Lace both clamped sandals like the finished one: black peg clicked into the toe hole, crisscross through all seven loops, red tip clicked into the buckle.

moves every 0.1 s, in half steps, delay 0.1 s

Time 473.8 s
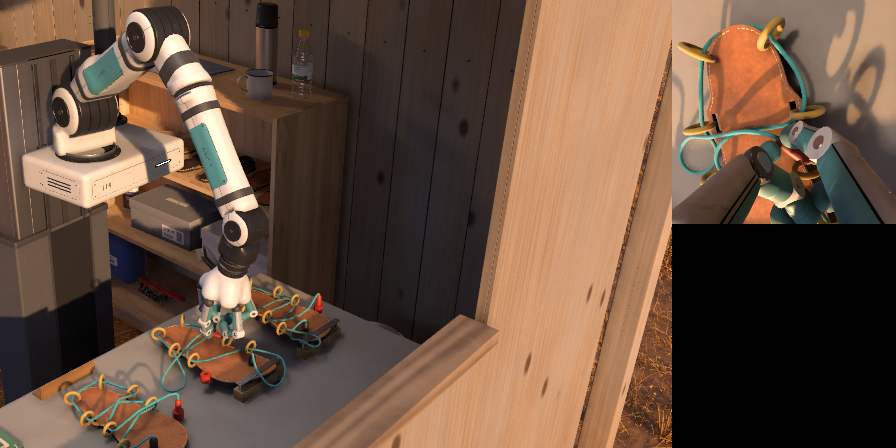C525 R456730598474596506594526479037t500525606i509496648m516522608r484522608l489498648e424591640

hold
R497498500
hold
hold
hold
R498500501494514495500
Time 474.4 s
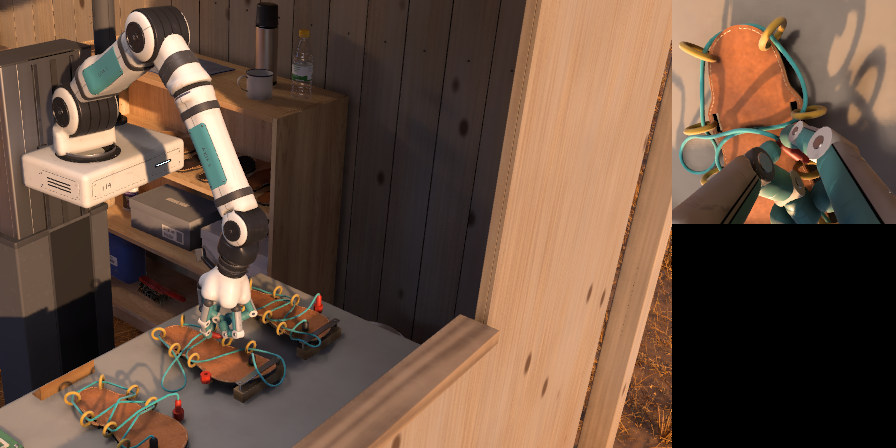C525 R456730598474596506594526479037t500525606i509496648m516522608r484522608l489498648e423591640

R500502503486528488500
R499502506484534487500
R502502506482534488500
R505502507480534489500
R505502507480532492500
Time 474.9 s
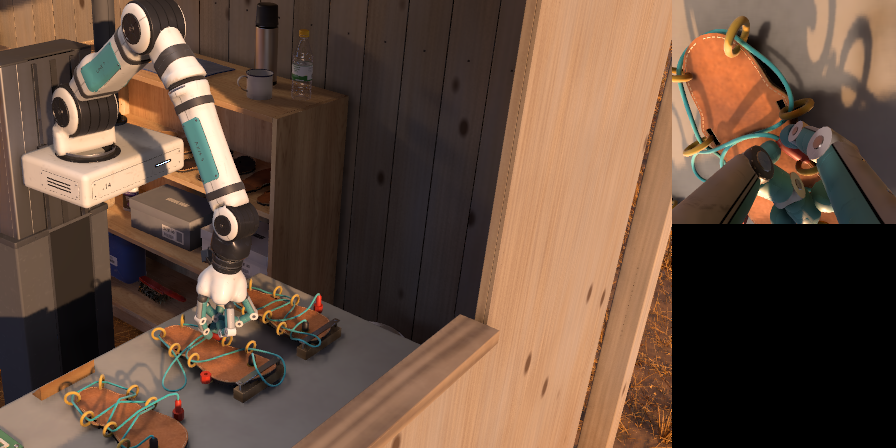C525 R457731599485599497586512450037t500525606i509496648m516522608r484522608l489498648e421587642

R505504507475524493500
R506504505469516495500
R507504507468512496500
R509504506469512497500
R511504505471512503500
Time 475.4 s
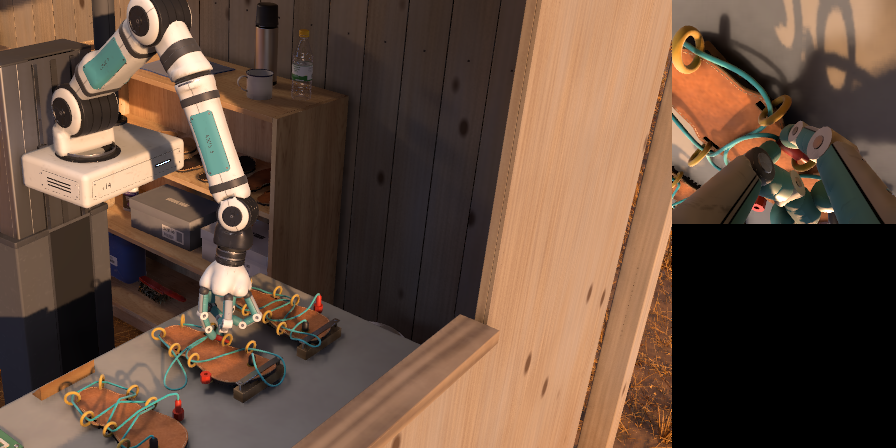C525 R459732600487596477578495437037t500525606i509496648m516522608r484522608l489498648e423585647

R513504501472512510500
R512504499474510511500
R512502499476508512500
R507500500486506508500
hold
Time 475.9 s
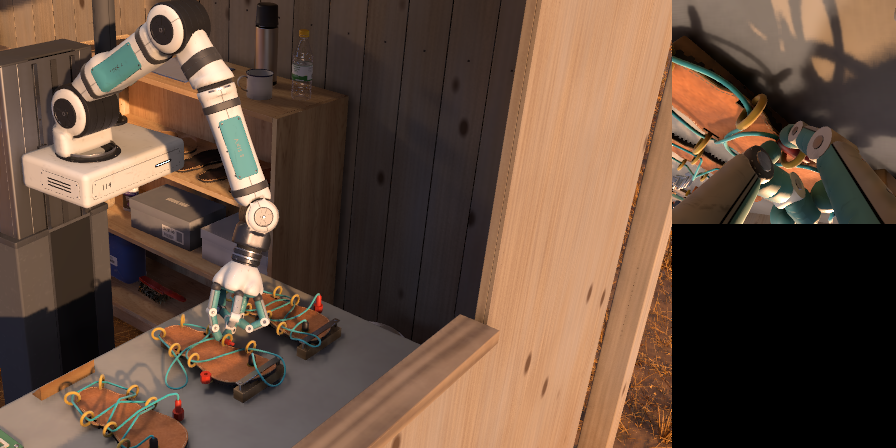C525 R462733600476587456572486433037t500525606i509496648m516522608r484522608l489498648e432590653

hold
hold
hold
Ri503499500l497499500
hold
Ri504499500l496499500
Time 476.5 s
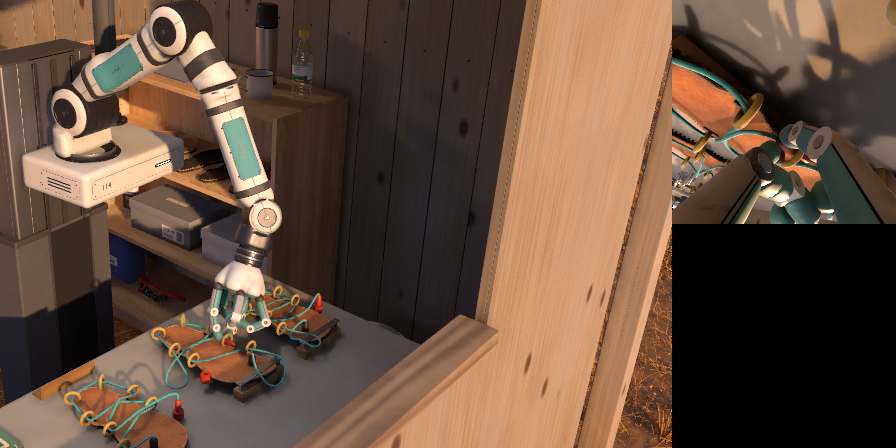C525 R462733599476587456572486432037t500525606i510496648m516522608r484522608l488498648e432590653

hold
Rt500500501i502500500l499499500
Rt500500502i503500500l499499499
Rt500500502i503500500l499498500
Rt500500502l499499500
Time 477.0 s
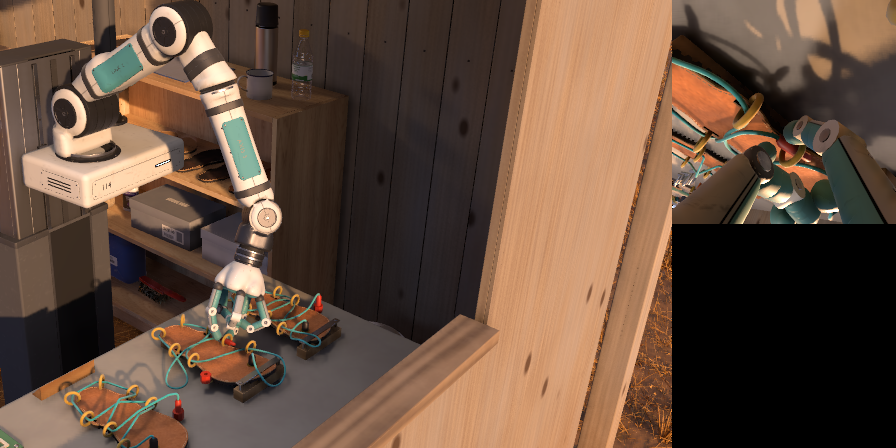C525 R462733599476587456572486432037t500525607i514495648m516522608r484522608l486496648e432590653

Rt500500502i502500499l499499499
Rt500500499i501500499
Rt500499499i500500499
hold
Rt500500499
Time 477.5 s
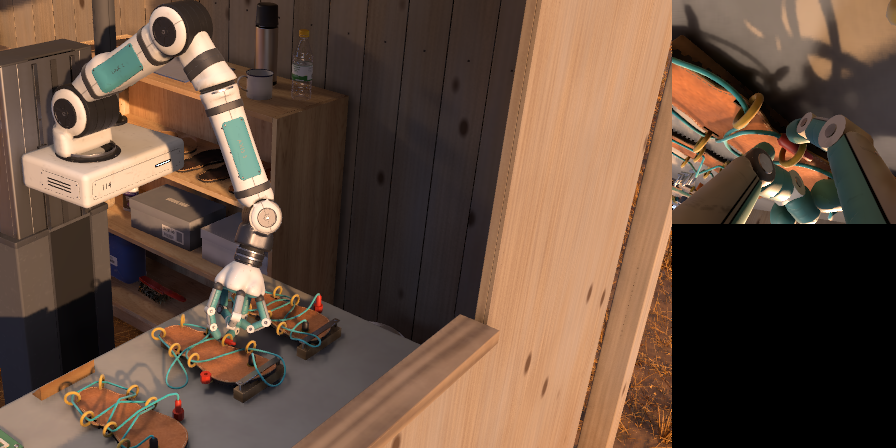C525 R462733599476587456572486432037t500525607i516495647m516522608r484522608l485495646e432590653

R498496501500498503500
R502492503502494510500t500500501
R506488505506490515500
R506484505508488519500t500500502
R510486503505488518500t500500502
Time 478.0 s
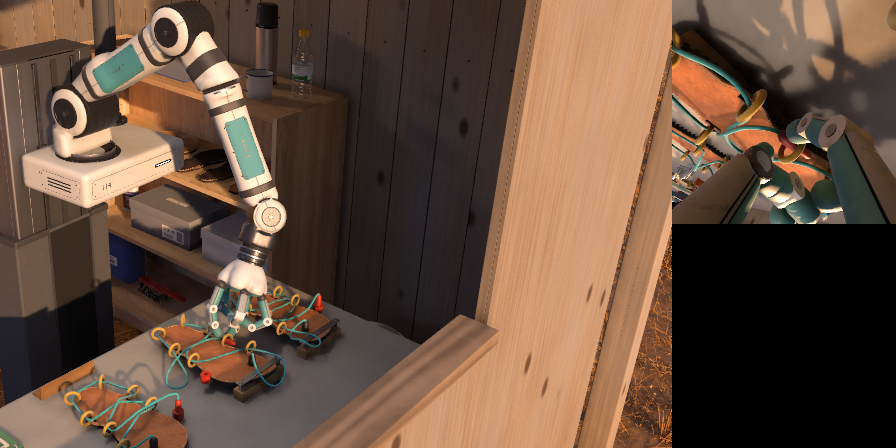C525 R463731600471586457577494436037t500525607i516495647m516522608r484522608l484495646e434591654

R518490495499494513500
R522496489494496509500t500500499
R518500490495488506500t500499499
R513504494497482502500
R508504494497480502500t500500499
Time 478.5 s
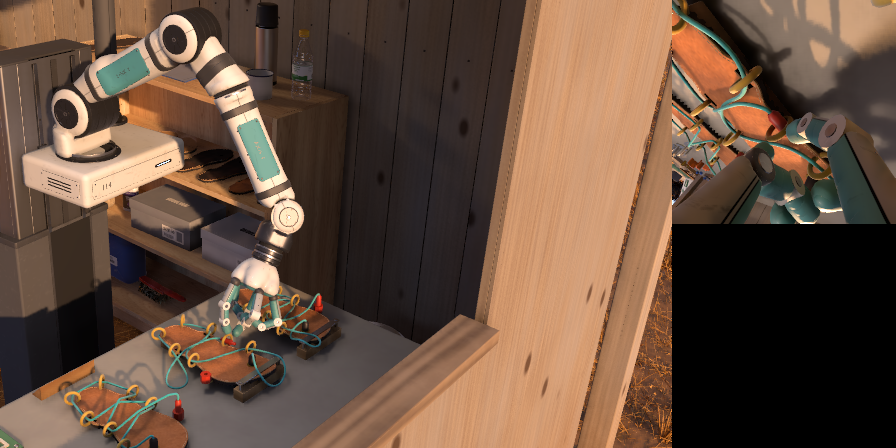C525 R468730599466582454581501442037t500525607i516495647m516522608r484522608l484495646e437594654

R504508492498484501500
R496514488498490501500t500501500
R490518485t500500501
R489516488t500500502
R493510493t500500502
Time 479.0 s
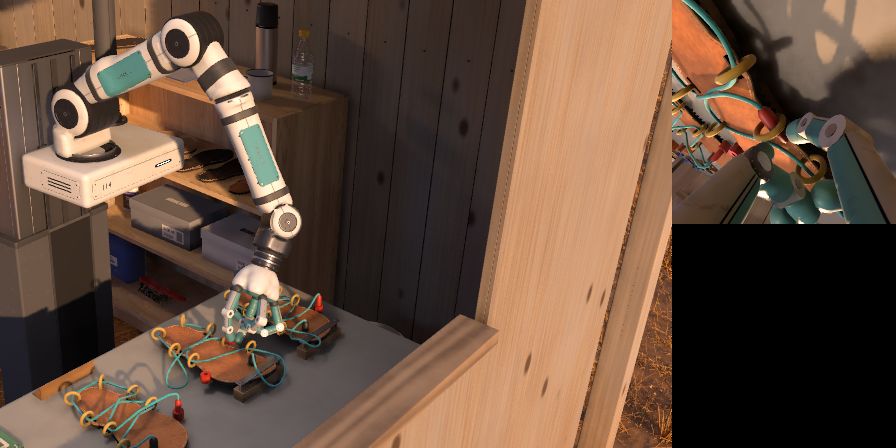C525 R468734596471581449588501452037t500525607i516495647m516522608r484522608l484495646e438597653

R496504498
Rt500500499
Rt500499499
hold
Rt500500499i496501500l504501500
hold
